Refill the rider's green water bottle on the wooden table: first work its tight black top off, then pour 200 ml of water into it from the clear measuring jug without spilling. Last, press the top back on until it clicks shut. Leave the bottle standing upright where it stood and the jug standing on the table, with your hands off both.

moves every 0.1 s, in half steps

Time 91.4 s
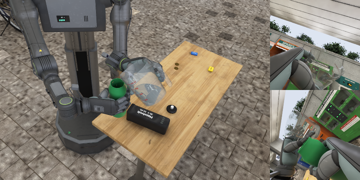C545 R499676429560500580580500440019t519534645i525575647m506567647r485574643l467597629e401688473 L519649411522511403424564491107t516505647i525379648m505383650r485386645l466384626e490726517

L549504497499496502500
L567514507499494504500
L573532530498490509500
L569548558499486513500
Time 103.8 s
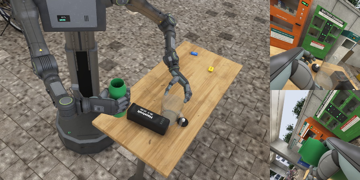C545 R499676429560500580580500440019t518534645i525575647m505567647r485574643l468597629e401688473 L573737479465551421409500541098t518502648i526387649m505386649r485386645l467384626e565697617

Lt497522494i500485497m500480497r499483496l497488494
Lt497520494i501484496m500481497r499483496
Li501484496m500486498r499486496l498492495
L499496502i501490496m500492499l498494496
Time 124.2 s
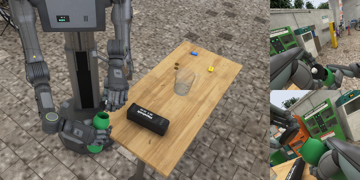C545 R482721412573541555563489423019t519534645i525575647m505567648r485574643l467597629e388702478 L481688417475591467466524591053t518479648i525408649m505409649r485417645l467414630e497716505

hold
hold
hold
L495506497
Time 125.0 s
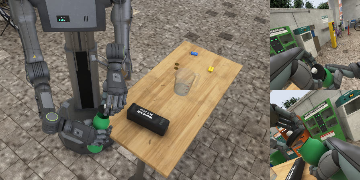C545 R482721412573541555563489423019t519534645i525575647m505567648r485574643l467597629e388702478 L480691414475591467466524591053t518479648i525408649m505409649r485417645l467414630e495717506

L492522492498500500500
L493516496
Rm500492496 L493512497
L493510497
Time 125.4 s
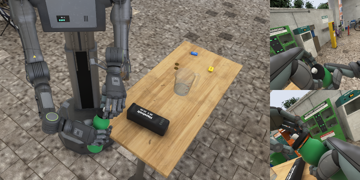C545 R482721412573541555563489423019t519534645i524575647m505567647r485574643l467597629e388702478 L479695413475591466466524591053t518479648i525408649m505409649r485417645l467414630e493719508

L496510499
L496508499
L496508499
L496510499
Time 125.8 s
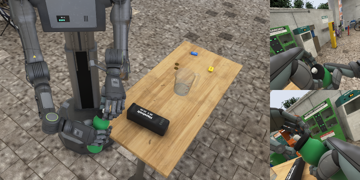C545 R482722412573540555563490423019t518534645i524575647m505566647r485574643l467597629e388702478 L479697412475591466466525591053t518480648i525408649m505409649r485417645l467414630e492720509

L495514497
L495518497
L493520496
L493522496
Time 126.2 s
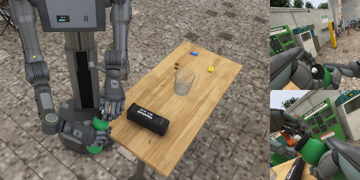C545 R481723412573540555563490423019t517534645i524575647m504567647r485574643l467597629e388701477 L478698411475591466466524591053t519480648i525408649m505410649r485417645l467414630e491720510

Rt505540484i500484495m501492497r501497500l501494501 L493522496
L495522495
hold
hold
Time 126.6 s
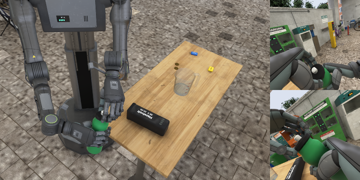C545 R481723411573539556563490423017t517535645i524573646m505567647r485575644l467596629e388701477 L478699411474591467466524591053t519480648i525408649m505410649r485417645l467414630e490720510

hold
L498520499
L497522497
L495524495
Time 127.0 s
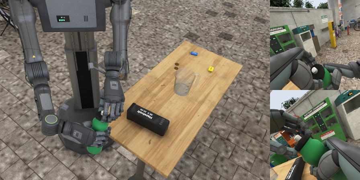C545 R481724411573538556563491423017t517535645i524573646m505567647r485575644l467596629e388701477 L478699411474591467466524591053t519480648i525409649m505410649r485417645l467414630e490720510

L495526495
hold
hold
hold
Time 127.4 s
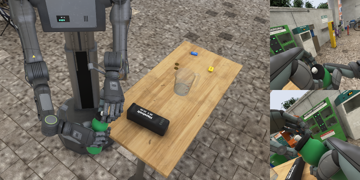C545 R481724411573538556563491423017t517535645i524573646m505567647r485575644l467596629e388701477 L477700411474591467466524591053t520480648i525409649m505410649r485417645l467414630e490721510

L500510502
L503498505
L507486511
L507480513
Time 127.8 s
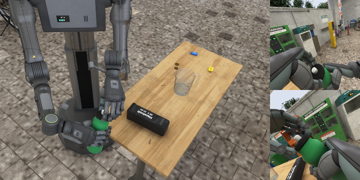C545 R482722412573539556564490424017t518535645i524573646m505566647r486575644l467596629e388701477 L478698412475591467466524591053t519480648i525408649m505410649r485417645l467414630e491720509

L507482511
L504486509
L500492508
L498496509
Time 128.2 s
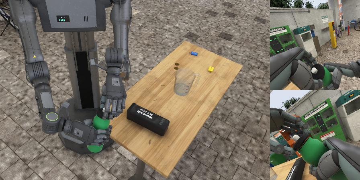C545 R482721412573540555564489424017t520535645i524573646m505566647r486574644l468595630e388702478 L479696413475591466466524591053t519480648i525408649m505410649r485417645l467414630e492719509

hold
hold
L499496504
hold
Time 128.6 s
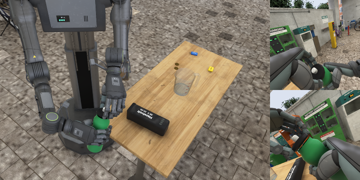C545 R482721412573541555563489423017t520535645i524573646m505566647r486574644l468595630e388702478 L479696413475591466466524591053t519480648i525408649m505410649r485417645l467414630e492720509

hold
Rt501538485r500496499
hold
hold
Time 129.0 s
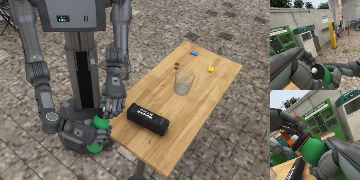C545 R482721412573541555563489423017t520535645i524573646m505566647r486574644l468595630e388702478 L479696413475591466466524591053t519480648i525408649m505410649r485417645l467414630e492720509

hold
L497502503
L496506501
L496510499
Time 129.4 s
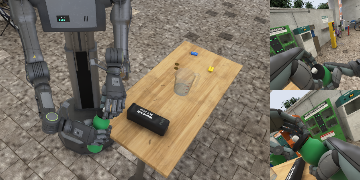C545 R482721412573541555563489423017t520535645i524573646m505566647r485574644l468595630e388702478 L479697413475591466466524591053t519480648i525408649m505410649r485417645l467414630e492720509

L496508499
L496510499
Rt500538485 L496512499
L496514499
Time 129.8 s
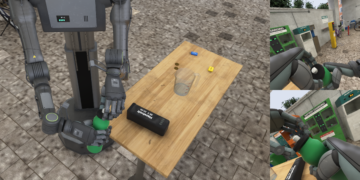C545 R482722412573540555563490423017t518535645i524573646m505566647r485574644l467595630e388702478 L479698413475591466466525591053t519480648i525408649m505410649r485417645l467414630e491720510

R499490504 L495516497
L493520496
L493524496
Rt505539485 L493526496t504452484i499529493m500516496
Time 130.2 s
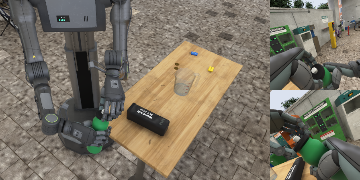C545 R481723412573539555563490423017t517535645i524573646m505566647r485575644l467595630e388702477 L478699412475591466466525591053t519480648i525409649m505410649r485417645l467414630e490721510

L493528496
L495526495
hold
L497522497
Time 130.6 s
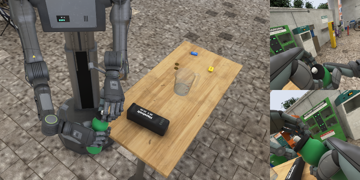C545 R481724411573538556563491423017t518535645i524573646m505566647r485575644l467596629e388701477 L478700412474591466466524591053t520480648i525409649m505410649r485417645l467414630e490721511

hold
hold
L500514500
L501506504
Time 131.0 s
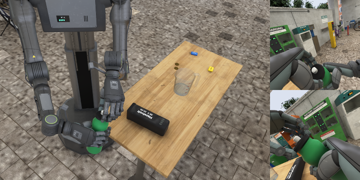C545 R481723412573538556564491423017t518535645i524573646m505566647r485575644l467596629e388701477 L478699412474591466466524591053t520480648i525409649m505410649r485417645l467414630e490721511

L503500505
L504494507
L504490509
L504488509
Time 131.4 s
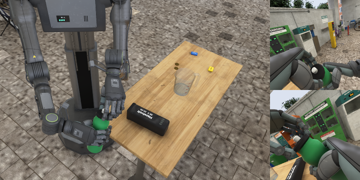C545 R482722412573539556564490424017t519535645i524573646m505566647r485574644l467595630e388701478 L479698413475591466466524591053t519480648i525408649m505410649r485417645l467414630e491720510

hold
L501496506
L499498504
hold
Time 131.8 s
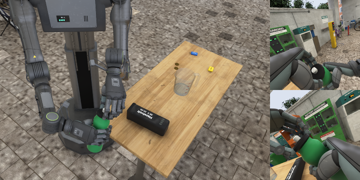C545 R482721412573541555564489424017t519535645i524573646m505566647r485574644l467595630e388702478 L479697413475591466466524591053t519479648i525408649m505410649r485417645l467414630e492720510

hold
L499494504
L499492506
hold
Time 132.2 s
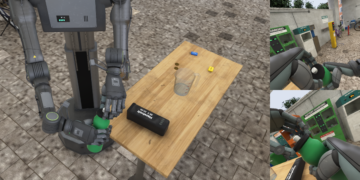C545 R482721412573541555564489424017t520535645i525573646m505566647r485574644l468595630e388702478 L479697413475591466466524591053t519479648i525408649m505409649r485417645l467414630e492720510

hold
L499494504
hold
hold
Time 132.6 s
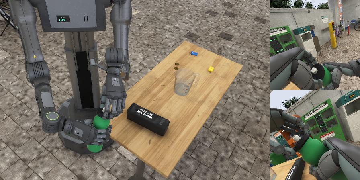C545 R482721412573541554564489424017t520535645i525573646m505566647r485574644l468595630e388702478 L479696413475591466466524591053t519479648i525408649m505409649r485417645l467414630e492720510

R497496505500500500500
hold
Rt501539485l499497500
R497498503
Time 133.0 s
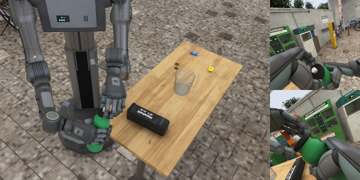C545 R482721412573542554564488424017t520535645i525573646m505566647r485574644l467594629e388702478 L479696413475591466466524591053t519479648i525408649m505409649r485417645l467414630e492720509

hold
R497496503l500495501
hold
hold
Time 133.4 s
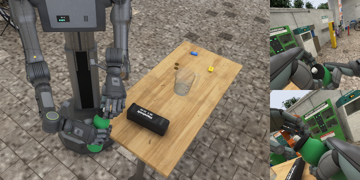C545 R482721412573542554564489424017t520535645i525573646m505566647r485574644l467594630e388702478 L479696413475591466466524591053t519479648i525408649m505409649r485417645l467414630e492720509

Rl500497500
Rt500532489i500489497m500494498
Rt500512497i500496499m500498499r500499500l500499500
Rt500499500i500501500m500501500r500501500l500501500
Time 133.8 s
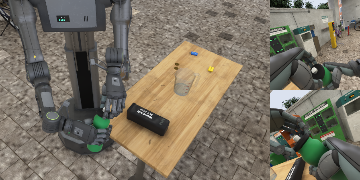C545 R482721412573541555564489424019t520533645i525573646m505566647r485574644l468594629e388702478 L479696413475591466466524591053t519479648i525408649m505409649r485417645l467414630e492720509

hold
Rt500501500i500501500m500501500r500501500l500501500
Rm500501500r500501500l500501500
Rt500501500i500502500m500503500r500503500l500502500
